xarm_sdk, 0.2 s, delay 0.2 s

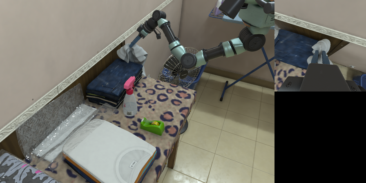R 510 -437 227, 55 -33 -77, -51 -86 1, 13. Camera 884 782 876, -25 -74 -62, -95 32 0
arm.set_servo_cartesian([509.5, -437.4, 226.9, 179.6, -39.7, -30.4])
arm.set_gripper_position(133)

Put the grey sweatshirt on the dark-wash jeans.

arm.set_servo_cartesian([575.6, -370.4, 222.6, 179.4, -39.6, -34.0])
arm.set_gripper_position(83)
